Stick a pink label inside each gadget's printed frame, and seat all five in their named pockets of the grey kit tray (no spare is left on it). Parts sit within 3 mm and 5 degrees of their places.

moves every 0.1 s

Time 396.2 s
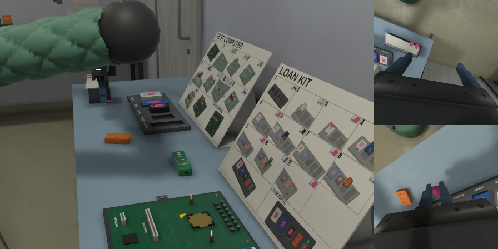C521 R434593546500600501499499600020e470520426 L365525669500600500459500591110e240488669

R522503450500503500500e490509445
R522503451499503500500e488510448
R521502453499503500500e486509451
R519501458500503499500e485508456
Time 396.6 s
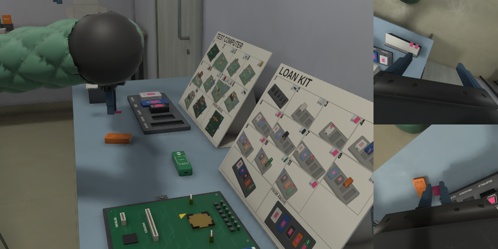C521 R443594525499600500503500600020e464524402 L365525669500600500459500591110e240488669

R515501465500503499500
R510501475
R507500484
R503500492
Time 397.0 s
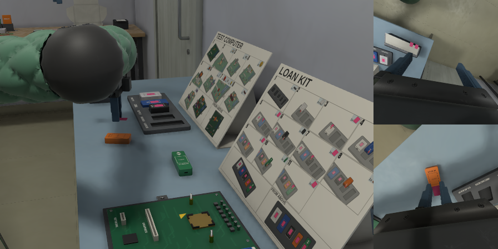C521 R448595514500600501506499600020e459526389 L365525669500600500459500591110e240488670

hold
R500499499
hold
hold
R495507498500501500500
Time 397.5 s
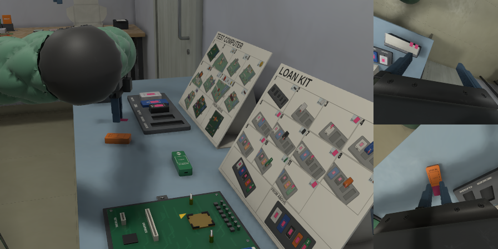C521 R448595514500600500506500600020e459526388 L365525669500600500459500591110e240488669

R491515498
R490519499
R492518499e504507505
R495516498e503506504
